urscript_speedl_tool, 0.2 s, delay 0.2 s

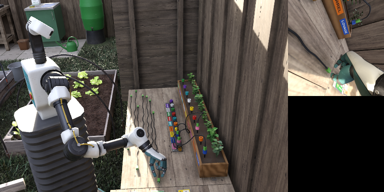R 15 1025 1093, -4 85 -53, 100 0 -7, 10, tips 15 29 124, 15 65 125, 7 44 74, -10 40 66, -21 40 59. Base. Camera 1066, -3 47 88, 100 6 0

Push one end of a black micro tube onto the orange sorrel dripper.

speedl(in_tool([0.010, 0.002, 0.025, 0.00, 0.00, 0.00]), a=5)
rq_move(228)
set_thumb([0.000, 0.000, 0.000])
set_index([0.000, 0.000, 0.000])
set_middle([0.000, 0.000, 0.000])
set_ring([0.000, 0.000, 0.000])
set_little([0.000, 0.000, 0.000])
set_base([0.000, 0.000, 0.00])
